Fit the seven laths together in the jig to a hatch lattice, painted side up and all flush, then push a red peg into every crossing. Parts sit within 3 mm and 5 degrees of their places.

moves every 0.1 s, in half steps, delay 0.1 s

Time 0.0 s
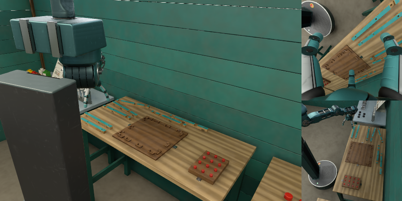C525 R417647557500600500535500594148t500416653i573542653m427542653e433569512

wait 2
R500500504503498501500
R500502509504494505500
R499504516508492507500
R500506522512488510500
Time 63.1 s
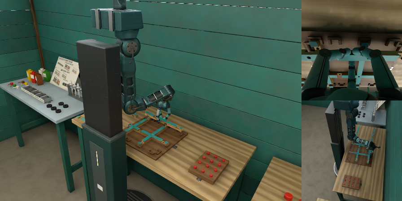C525 R521694586500600499540499408016t500489647i509505649m476514653e471646539

R498504501
hold
hold
R500502500499500498500
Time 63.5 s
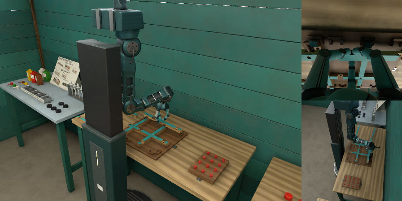C525 R521695586500600500540500408016t500489647i509505649m476514653e470646539

R501504502497498495500
R502508504497498495500
R501510502
R502512499499500498500
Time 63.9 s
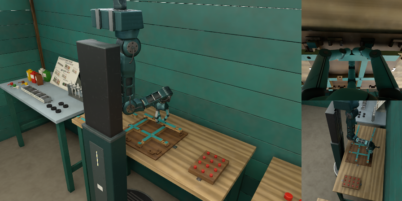C525 R521696586503600498540497409016t500489647i509505649m476514653e470646539

R500512500
R500510500
R500510500
R500512500
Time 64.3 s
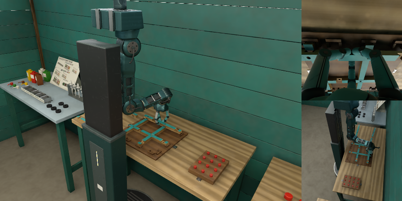C525 R521699586503600498540497409016t500489647i509505649m476514653e469646539

R500512500
R500510500
R500510500
R500510500
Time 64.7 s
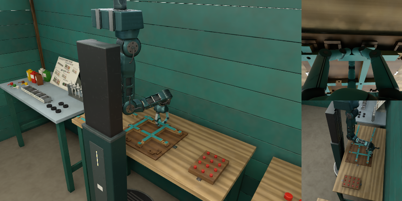C525 R521701586503600498541497409016t500489647i509505649m476514653e469646539

R500510500
hold
R500500500
hold
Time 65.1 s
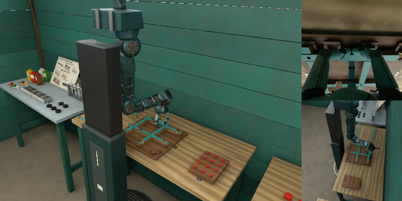C525 R521702586503600498540497409016t500489647i509505649m476514653e469646539

hold
hold
hold
hold
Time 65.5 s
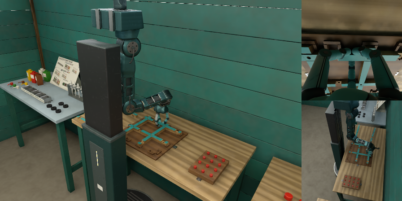C525 R521702586503600498540497409016t500489647i509505649m476514653e469646539

hold
R499502498t500503498i487492490m526485486
R496502497t500493502i500500498m514492493
R496502495t500483505i514508503m501500499
R495502494t500481506i518510504m497502500
R497500495t500483504i519511504m495503500
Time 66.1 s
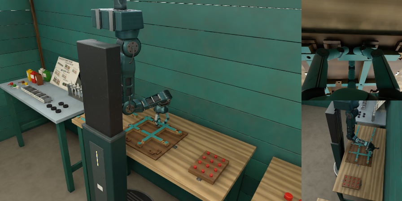C525 R521702585503600498540497409030t500477650i518510651m477514652e468646538

R496500497t500486503i514508502
Rt500485503i514508503m498501500
R497502499t500486503i514508503
R497484499t500485504i514508504
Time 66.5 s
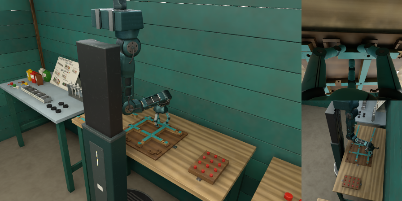C525 R521701585504600498540497409039t500474650i522513650m472516652e468646538

R496464500499498503500t500485504i514508504
R486442503499492503500t500492502i511506502
R466432503501480502500t500505499i502501500
R426450503499460503500t500509498i494496499
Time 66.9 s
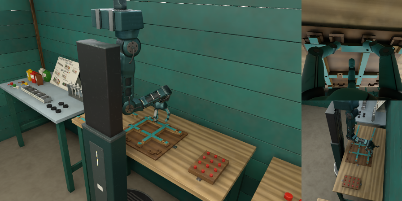C525 R518692585503600498544497410059t500460654i536521654m473516652e468646538

R388474503497440504500i491495499
R368492502497430504500
R365500501498430505500
R367504500498432505500t500501500
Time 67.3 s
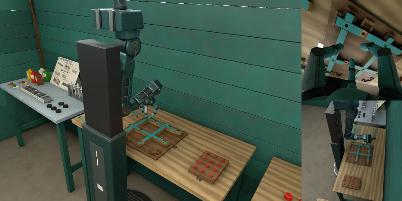C525 R495687586502600498578497437048t500468652i529516653m473516652e463645532

R371504500500432504500
R377504498500436504500
R380504496500442504500
R384504494500444504500
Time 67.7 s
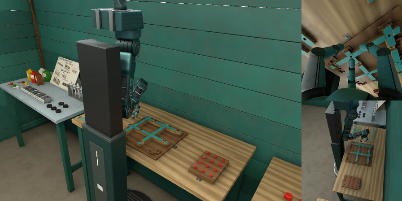C525 R468687585502600497598497480047t500469652i528516653m473516652e466644522

R384504494500442504500
R378504492500440504500
R372502493500438504500
R367504491500434504500
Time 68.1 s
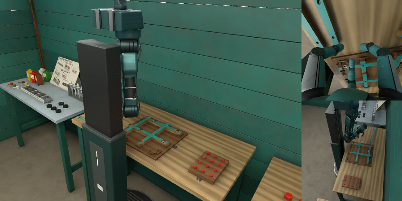C525 R443688584502600498597498522047t500469652i528516653m473516652e475644525

R364506490500432504500
R366510490500432504500
R373518491501436506500
R403538492500452504500
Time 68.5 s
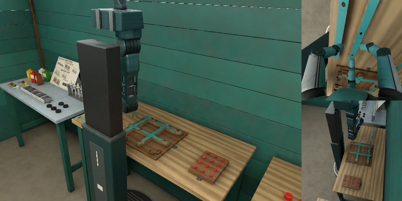C525 R413691582501600500572499570047t500469652i528516653m473516652e468646546

R439550494500470504500
R472536498499486503500
R491514500
hold
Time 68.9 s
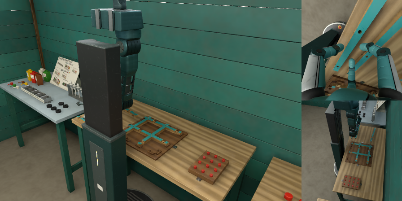C525 R405698581501600500561500579046t500469652i528516653m473516652e463645549

R501500502501500502500
hold
R500500500
R500504500t500502500i497498499m502499500
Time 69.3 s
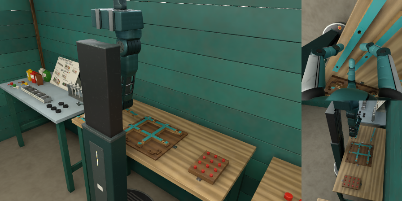C525 R405698581500600500561500579046t500469652i528516653m473516652e463645549

R500518500t500505500i495497499m504498500
R498530501i495497500
R498532501t500505500i496498500m504498500
R498526501t500505500i496498500m504498500
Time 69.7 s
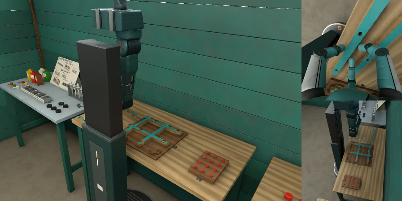C525 R404702581500600500561500579038t500473652i523514652m476514652e463645549

R500514500t500505500i496497500m504498500
Rt500502500i496498500m504498500
Rt500499500i501500500m504498500
Rm505497500
Rm505497500
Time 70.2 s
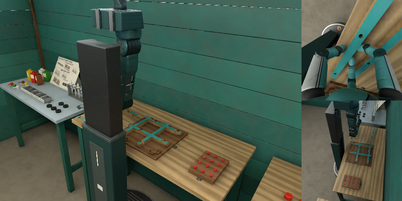C525 R404704581500600500561500579032t500475653i521512653m480512653e463645549

Rm505497500
Rt500507498i493496498m506497497
Rt500515494i483490492m515491491
Rt500523489i475486485m523486484
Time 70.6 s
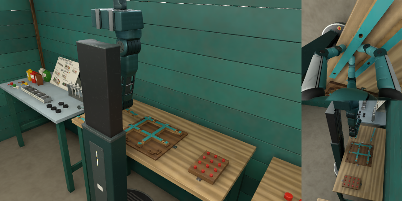C525 R404704581500600500561500579027t500475653i519511652m483510653e463645549

Rt500524488i478487486m523487484
Rt500525487i484490490m518489488
R500500500t500525488i488492493m515490490
R500498500i490493494m513490491
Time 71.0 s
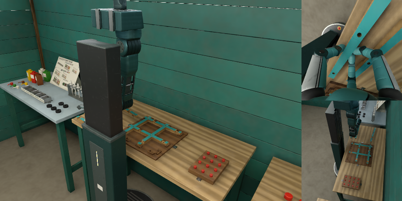C525 R404704581500600500561500579017t500473653i510506648m490506649e463645549

R500480500i491492494m512490492
R501456502i492492494m511489492
R506436508500502500500i492491494m511489492
R519428520498510501500i492490494m510488491
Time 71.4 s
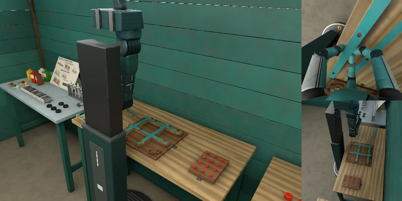C525 R405696582500600500562500579017t500473653i510506648m490506649e463645550

R547438546498524501500t500526487i493490494m510487491
R573458571500536500500i493489494m509487491
R586480585499544498500i494489494m509486492
R589494588499546498500t500527487i494489494m508486492
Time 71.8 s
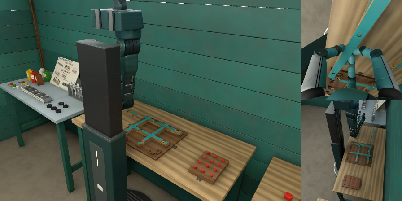C525 R416687592499600500575501566016t500473653i510506648m490506649e465645551

R582500582501542497500i495489495m508486492
R569500569501536497500i495488495m507485492
R542502540502522499500i496488495m507485492
R516502514i497488495m506485492
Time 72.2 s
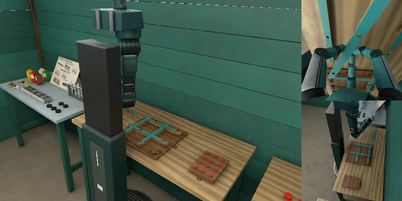C525 R432687608499600499591501541016t500473653i510506648m490506649e467645554

Ri497488496m506485493
Rt500527486i498488496m505485493
Ri498488496m505484493 B499500500
Rt500528486i499488496m504484493 B491500500
